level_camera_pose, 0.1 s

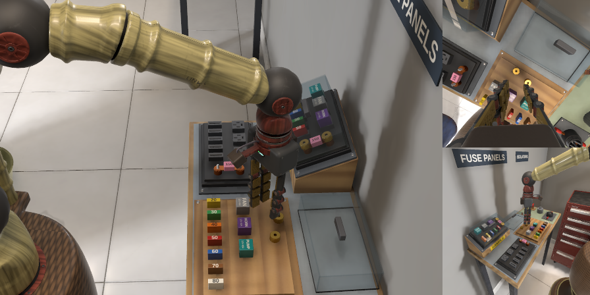R 92 829 739, 0 100 1, 58 1 -81, 35. Camera 906, 0 68 74, 100 0 0
R523707435500600501558501419035

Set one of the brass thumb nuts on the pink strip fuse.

R526712428499600499566500425035
